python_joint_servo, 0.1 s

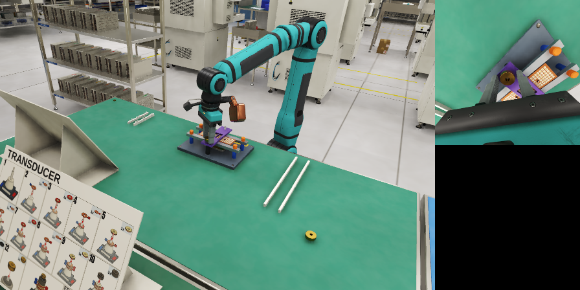R joints 40 -9 117 0 72 -166, 432 -317 888, 0 -1 -100, -81 -59 0, 39. Camera 1453 -149 1460, -86 -11 -50, -16 99 6
arm.servo_j([0.705, -0.164, 2.040, -0.004, 1.258, -2.900])
arm.gripper.move(0.039)

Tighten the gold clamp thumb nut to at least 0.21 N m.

arm.servo_j([0.703, -0.164, 2.040, -0.006, 1.260, -2.596])
arm.gripper.move(0.000)
